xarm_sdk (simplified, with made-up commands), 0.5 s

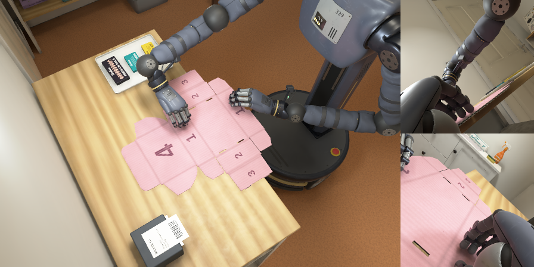R 610 -86 801, -3 24 -97, -17 96 24, 17, tips 16 32 123, 21 64 125, 4 64 125, -12 65 122, -28 67 109. L 394 -64 774, 60 -60 -53, -38 37 -85, 30, tips 15 -24 124, 21 -69 126, 4 -70 125, -12 -70 122, -28 -72 109. Base. Camera 883 506 1891, -24 -41 -88, -86 52 -1
right.set_servo_cartesian([609.9, -85.8, 800.6, 166.2, 0.6, -169.8])
right.set_gripper_position(149)
right.move_thumb(15.9, 32.3, 123.4)
right.move_index(20.6, 63.9, 125.3)
right.move_middle(4.1, 64.4, 125.1)
right.move_ring(-12.4, 64.6, 121.7)
right.move_little(-28.0, 66.7, 109.3)
left.set_servo_cartesian([394.2, -64.0, 774.3, -122.1, -0.1, -134.8])
left.set_gripper_position(265)
left.move_thumb(15.0, -24.5, 124.4)
left.move_index(20.7, -69.2, 125.5)
left.move_middle(4.2, -69.7, 125.3)
left.move_ring(-12.4, -69.9, 121.7)
left.move_little(-27.8, -72.1, 109.2)
base.move(0.0, 0.0, 0.0)

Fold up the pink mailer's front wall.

right.set_servo_cartesian([609.2, -85.0, 792.0, 166.1, 0.2, -169.9])
right.set_gripper_position(231)
right.move_thumb(12.8, 22.4, 125.5)
right.move_middle(4.1, 64.9, 125.1)
right.move_ring(-12.4, 64.5, 121.8)
right.move_little(-27.9, 66.5, 109.3)
left.set_servo_cartesian([397.1, -62.9, 773.9, -122.2, -0.1, -134.8])
left.set_gripper_position(267)
left.move_thumb(15.1, -24.6, 124.4)
left.move_index(20.7, -68.9, 125.5)
left.move_little(-27.7, -72.0, 109.2)
